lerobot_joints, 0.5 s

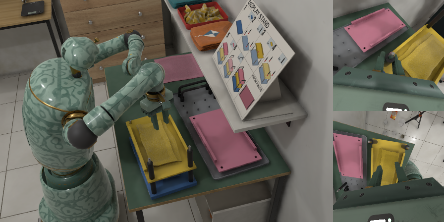R joints 12 129 36 98 -100 131 -137, 460 -375 344, 5 -8 -100, -88 -47 0, 36. L joints 119 15 -82 117 85 -85 88, 521 -97 198, 52 -52 -68, -70 -71 -1, 21. Torso joints 125. Base. Camera 339 -1288 1237, 12 73 -67, 97 -22 -7
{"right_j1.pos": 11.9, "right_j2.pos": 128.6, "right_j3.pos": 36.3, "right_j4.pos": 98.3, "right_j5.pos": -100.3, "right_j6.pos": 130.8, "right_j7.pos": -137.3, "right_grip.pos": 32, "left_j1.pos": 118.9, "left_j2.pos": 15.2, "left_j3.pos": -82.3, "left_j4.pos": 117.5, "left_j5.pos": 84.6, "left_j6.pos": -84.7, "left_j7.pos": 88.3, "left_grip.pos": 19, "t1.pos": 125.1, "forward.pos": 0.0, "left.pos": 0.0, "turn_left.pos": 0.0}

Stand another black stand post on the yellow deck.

{"right_j1.pos": 11.9, "right_j2.pos": 128.6, "right_j3.pos": 36.3, "right_j4.pos": 98.3, "right_j5.pos": -100.2, "right_j6.pos": 130.8, "right_j7.pos": -137.3, "right_grip.pos": 32, "left_j1.pos": 118.4, "left_j2.pos": 15.1, "left_j3.pos": -82.6, "left_j4.pos": 117.6, "left_j5.pos": 83.9, "left_j6.pos": -84.6, "left_j7.pos": 88.5, "left_grip.pos": 0, "t1.pos": 125.1, "forward.pos": 0.0, "left.pos": 0.0, "turn_left.pos": 0.0}
